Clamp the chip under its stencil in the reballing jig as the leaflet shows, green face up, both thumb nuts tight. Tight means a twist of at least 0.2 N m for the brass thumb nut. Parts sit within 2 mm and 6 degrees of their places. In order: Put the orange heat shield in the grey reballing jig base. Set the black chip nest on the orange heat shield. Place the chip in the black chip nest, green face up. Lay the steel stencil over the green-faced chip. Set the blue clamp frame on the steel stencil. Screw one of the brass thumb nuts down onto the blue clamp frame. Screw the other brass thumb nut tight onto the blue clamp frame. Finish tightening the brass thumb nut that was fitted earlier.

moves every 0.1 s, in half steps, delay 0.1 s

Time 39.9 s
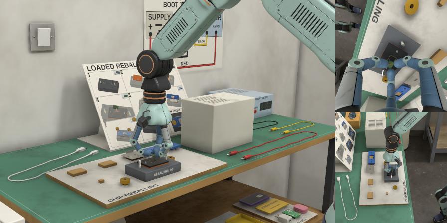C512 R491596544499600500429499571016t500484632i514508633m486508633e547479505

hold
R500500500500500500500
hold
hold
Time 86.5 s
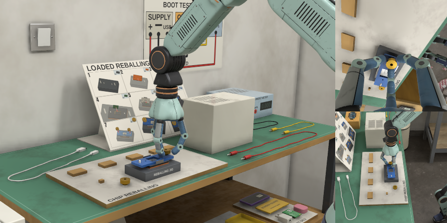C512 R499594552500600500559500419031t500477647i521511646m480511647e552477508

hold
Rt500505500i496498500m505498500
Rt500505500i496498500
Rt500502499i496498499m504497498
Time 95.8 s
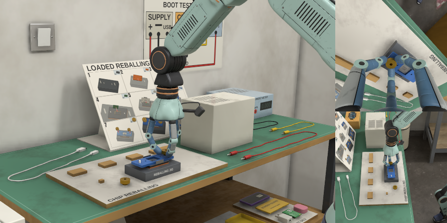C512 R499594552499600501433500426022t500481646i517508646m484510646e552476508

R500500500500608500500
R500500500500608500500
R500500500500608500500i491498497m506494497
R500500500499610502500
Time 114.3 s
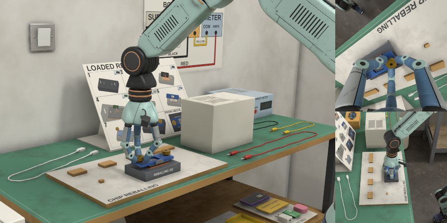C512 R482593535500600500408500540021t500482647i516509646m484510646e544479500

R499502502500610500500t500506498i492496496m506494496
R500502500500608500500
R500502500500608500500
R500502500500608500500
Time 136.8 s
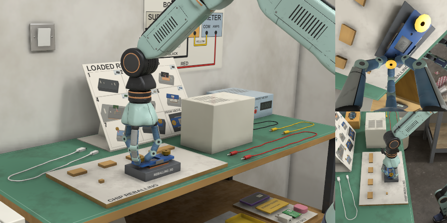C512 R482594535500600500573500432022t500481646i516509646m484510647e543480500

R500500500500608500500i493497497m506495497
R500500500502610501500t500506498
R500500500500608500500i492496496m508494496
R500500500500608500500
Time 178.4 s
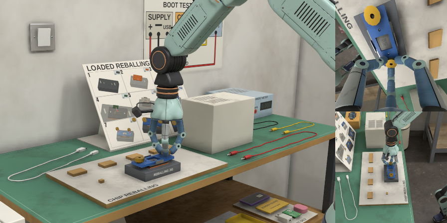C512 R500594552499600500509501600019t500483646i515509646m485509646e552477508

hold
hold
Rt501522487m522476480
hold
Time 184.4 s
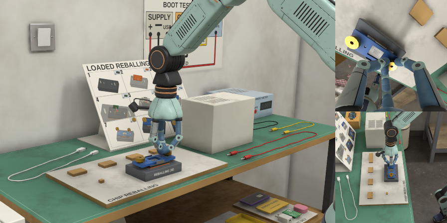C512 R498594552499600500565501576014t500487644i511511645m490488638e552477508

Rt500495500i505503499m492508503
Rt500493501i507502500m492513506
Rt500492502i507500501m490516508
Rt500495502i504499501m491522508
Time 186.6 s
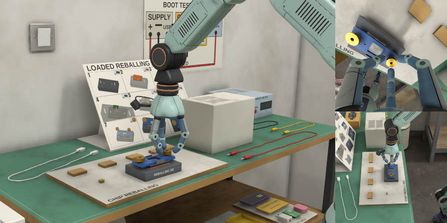C512 R500592552499600500565501576034t500475647i521513646m478512647e552475507

R500488500
R500490500
R500490500
R500488500
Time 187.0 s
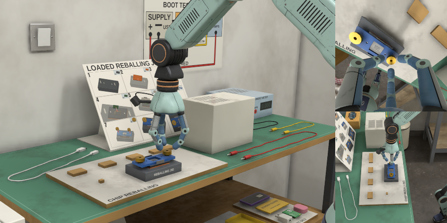C512 R500589552499600500565501576034t500475647i521513646m478512647e553474507

R500488500
R500490500
R500494500
hold
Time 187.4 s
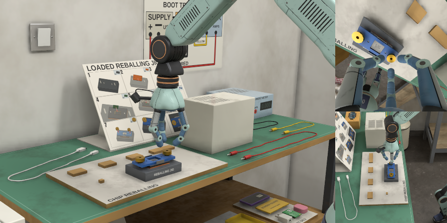C512 R500587552499600500565501576034t500475647i521513646m478512647e554473506

hold
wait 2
R500492500
R500480500
R500462500
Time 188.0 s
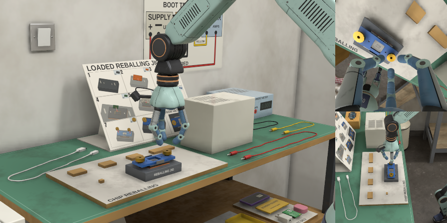C512 R500585552499600500565501576034t500475647i521513646m478512647e554473506

R500448500t500494500i506503500m495503500
R505440496502500501500t500487500i512506500m489507500
R510438492506500506500
R522442483511500513500
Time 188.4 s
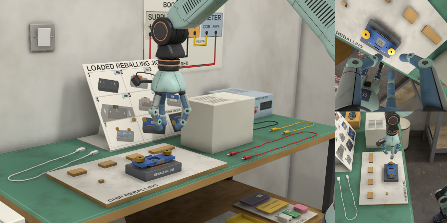C512 R500574551498600501565500576050t500466647i528516646m472516647e558468503

R531452477514500520500
R537466471517500522500
R535484470517500522500
R525494478513500517500
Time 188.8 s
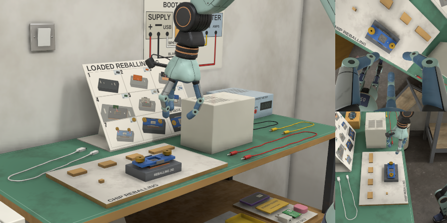C512 R506565547483598512565502576060t500462647i533519646m467519647e570456492

R517498487510500511500
R509500494
hold
hold
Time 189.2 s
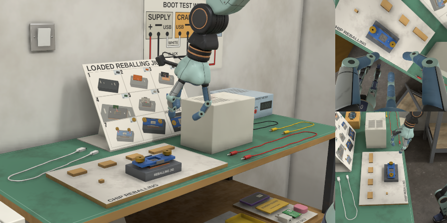C512 R509564544476595518565502576060t500462647i533519646m467519647e577452487

hold
hold
hold
hold
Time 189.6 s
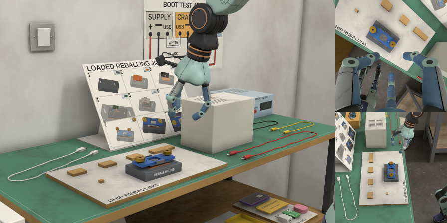C512 R509564544477596518565502576060t500462647i533519646m467519647e577452487

hold
hold
hold
hold
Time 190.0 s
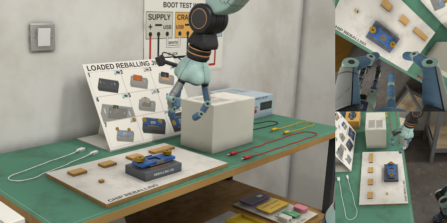C512 R509564544477596518565502576060t500462647i533519646m467519647e577452487

done
